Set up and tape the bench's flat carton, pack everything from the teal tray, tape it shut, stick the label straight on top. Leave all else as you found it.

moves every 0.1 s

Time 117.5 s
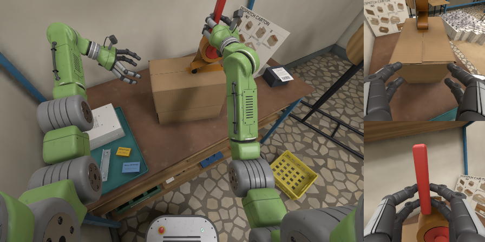C555 R529573408483500598596524517016t518484647i518516646m482518646r482486645e546615282 L451614393577561517515509401094t518555647i518445646m482445647r482555647e428586311 E500555

Ri504469485m503465481r503530484e500498501 L496507485524509499500t500506500i500494500m500493500r500507500e498539479
Ri504469485m503465481r503530484 L498509483526510501500t500501500i500499500m500499500r500501500
Ri504469484m503465481r504530484 L500512482527510501500t500506500i500494500m500494500r500506500
Ri504469484m503465480r504529484 L500513482527510500500t500501500i500498500m500499500r500501500
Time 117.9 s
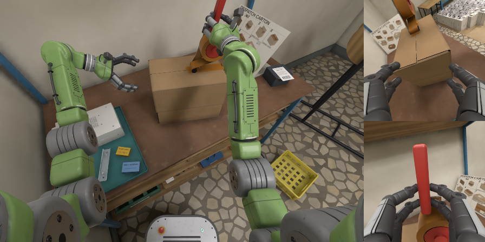C555 R529572408482501598596524517016t518484647i518516646m482518646r482486645e546614282 L450617387580554528501545410103t518559647i518441647m482441647r482559647e427601301 E500555

Rt499524488i504469484m504465481r504529484 L500514482527510500500t500506500i500493500m500494500r500507500
Ri504469484m504465481r504530484 L500514483527509500500t500501500i500498500m500499500r500502500
Ri504469484m504465481r504530484 L501515483527509500500t500506500i500494500m500493500r500506500
Ri504469484m504465481r504530484 L501515482527510501500t500502500i500499500m500498500r500501500
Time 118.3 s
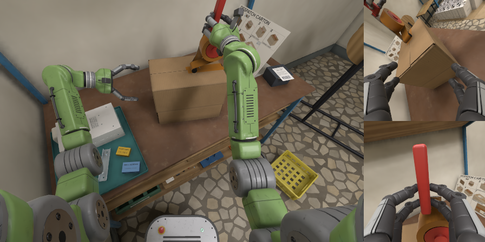C555 R529572408483500598596524517016t518484647i518516646m482518646r482486645e546614282 L450622380583542536491575435113t518564647i518436647m482435647r482564647e428614291 E500555

Ri504469484m504465481r504529484 L501514482527510501500t500507500i500494500m500493500r500506500
Ri504469484m504465481r504529484 L500514483527510500500t500501500i500498500m500499500r500501500
Ri504469484m504465481r504530484 L500514484527510500500t500506500i500494500m500494500r500506500
Ri504469484m504466481r504530484 L501514485526509501500t500501500i500498500m500499500r500502500
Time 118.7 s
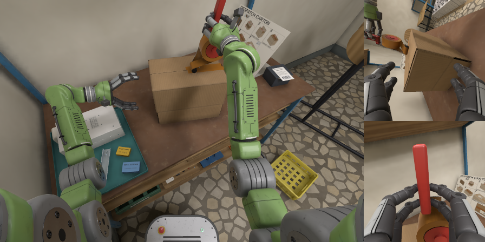C555 R529572408483500598596524517016t518484647i518516646m482518646r482486645e546614282 L450628374588528538483594469124t518570647i518430647m482430647r482569647e429623283 E500555

Ri504469484m504466481r504530484 L508515490523508501500t500506500i500494500m500494500r500506500
Ri504469484m504466481r504530484 L517515497519507501500
Ri504469484m504466481r504530484 L533516511511504500500i500497500
Ri504469484m504466481r504530483 L544517521
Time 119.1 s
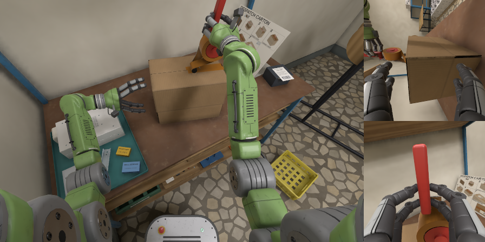C555 R529572409483500598596524517016t518484647i518516646m482518646r482486645e546614282 L459634375591520536481598492126t518574647i518426646m482425647r482574647e432628282 E500555

Ri504469484m504466481r504530483 L535516518
Ri504469484m504466481r504530484 L517515508
Ri504470484m504466481r504529484 L504514502
R496500498500500498500i504470484m504466481r504529484 L501513499
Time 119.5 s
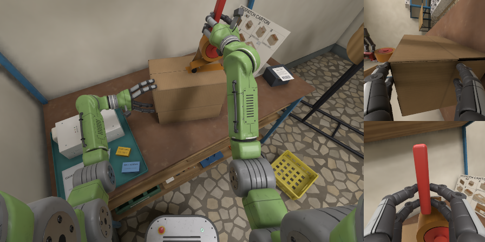C555 R529572408483501598596524517016t518484647i518516646m482518646r482486645e545614282 L466640379591521536481598492126t518574647i518425646m482425647r482574647e435628284 E500555

R479498495501500494500i504469484m504466481r504530483 L500509499m500501500
R460497493502500490500i504469485m504466482r504531483 L500507499i500504502m500504501
R448498491502500487500i504469484m504466481r504530483 Li500507503m500507502
R444499491502500487500i504469484m504466481r504530483 Li500509504m500508503
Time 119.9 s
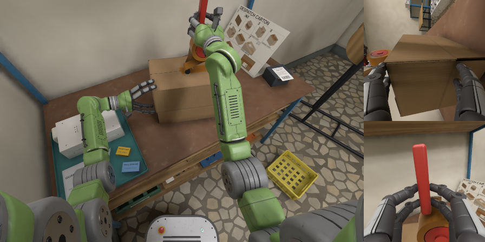C555 R513570406483500599598512517016t518484647i518516646m482518646r482487645e540614282 L466642380591520537481598493126t518574647i518419644m482420644r482574647e435629284 E500555

R444501490502500487500i504469484m504466481r504530483 Li500511505m500510504
R444503491501500487500i504469484m504465481r504530483 Li500513505m500511504
R445505491501499487500i504469484m504465481r504530483 Li500514506m500512505
R444508491501499487500i504470484m504464481r504530483 Li500515506m500513505
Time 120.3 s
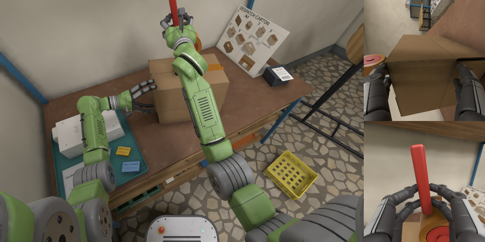C555 R491569402483500598598494517016t517484647i518515646m482520646r482488644e531612283 L466641380591520537481598493126t518574647i518421644m482422645r482574647e435629285 E500555

R445510491501500487500i504470485m504464481r504529484 Lm500513505
R444513491501500488500i504470485m504462480r504527485 Li500516506m500513505
R444513492501499489500t500525488i504470485m504460479r504525486 Lm500514505
R444513491501499489500i504471485m504459479r504525486 Li500517506m500515505
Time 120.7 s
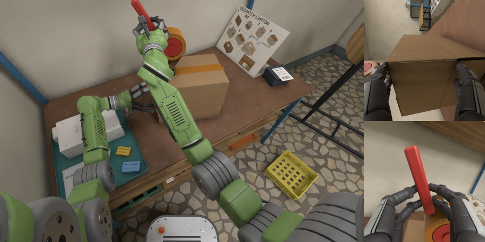C555 R472572399483500599596477516016t516483647i518514646m482523647r482491643e521611283 L466641380591520537481598493126t518574647i518422645m482423645r482574647e435629285 E500555

R445514491501499490500i504472485m504459478r504524486 Li500518506
R447514491501499491500i504472485m504459478r504524486 Li500519506m500516506
R455513492500499493500i504472486m504459479r504524487
R466510494500500496500i504472486m504459479r504523487 Li500519505m500516505
